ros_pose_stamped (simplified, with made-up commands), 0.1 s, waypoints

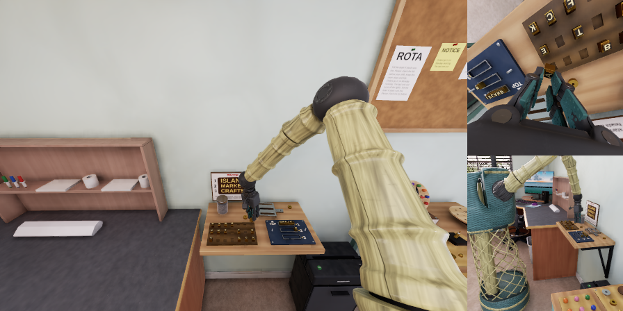R 726 -298 86, -5 -18 -98, 85 51 -13, 17. Base. Camera 140 -25 728, 88 -24 -41, -26 -96 0
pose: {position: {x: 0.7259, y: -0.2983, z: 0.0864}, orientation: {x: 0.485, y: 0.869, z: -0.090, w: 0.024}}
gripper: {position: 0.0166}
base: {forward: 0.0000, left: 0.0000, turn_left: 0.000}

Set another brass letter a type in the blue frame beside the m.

pose: {position: {x: 0.7125, y: -0.3395, z: 0.0838}, orientation: {x: 0.160, y: 0.987, z: -0.010, w: -0.002}}
gripper: {position: 0.0088}
